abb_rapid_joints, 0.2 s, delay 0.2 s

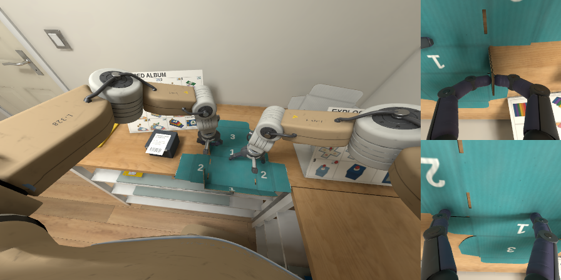R joints 87 0 -113 72 -61 -11 67, 467 -78 16, 26 2 -96, -9 100 0, 126, tips 0 -76 146, 0 75 146. L joints 88 3 -109 69 -64 -12 72, 500 100 43, 31 0 -95, -8 100 -3, 2, tips 0 11 130, 0 -7 131. Torso joints 511. Base. Head 12 50. Camera 94 16 575, 63 13 -77, 21 -98 0
T_ROB_R: MoveAbsJ [86.7,0.1,-113.2,71.8,-60.7,-11.4,67.4], vmax, fine, tool0;
T_ROB_R: g_MoveTo 126.1;
T_ROB_R: Set_thumb [0.0,-75.5,145.9];
T_ROB_R: Set_index [0.0,74.8,146.2];
T_ROB_L: MoveAbsJ [88.2,2.5,-109.1,68.8,-64.0,-12.4,71.9], vmax, fine, tool0;
T_ROB_L: g_MoveTo 1.5;
T_ROB_L: Set_thumb [0.0,11.3,130.2];
T_ROB_L: Set_index [0.0,-6.9,130.7];
Set_torso [510.5];
Set_base [0.0,0.0,0.0];
Set_head [11.9,50.1];

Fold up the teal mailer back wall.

T_ROB_R: MoveAbsJ [85.7,0.1,-113.8,70.9,-59.6,-11.5,66.6], vmax, fine, tool0;
T_ROB_R: g_MoveTo 119.0;
T_ROB_R: Set_thumb [0.0,-62.9,150.1];
T_ROB_R: Set_index [0.0,56.8,151.3];
T_ROB_L: MoveAbsJ [88.6,3.7,-108.2,73.4,-65.0,-14.8,74.9], vmax, fine, tool0;
T_ROB_L: g_MoveTo 0.0;
T_ROB_L: Set_thumb [0.0,1.7,124.1];
T_ROB_L: Set_index [0.0,8.8,120.3];
Set_base [-0.1,-0.1,0.0];
